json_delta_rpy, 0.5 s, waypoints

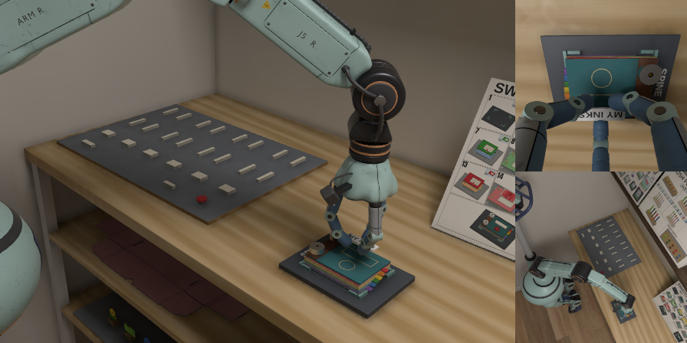R 412 -449 72, 0 0 -100, 50 86 0, 22, tips 0 -18 146, 16 9 146, -19 10 147. Base. Camera -264 -878 580, 64 62 -44, 70 -71 2

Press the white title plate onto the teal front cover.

{"arm": {"position": {"x": 3.1, "y": 2.2, "z": -16.0}, "grip": 0.05, "thumb": {"thumb_x": 0.0, "thumb_y": 1.3, "thumb_z": -0.5}, "index": {"index_x": -2.4, "index_y": 0.5, "index_z": -0.8}, "middle": {"middle_x": 4.4, "middle_y": -2.4, "middle_z": -1.5}}}
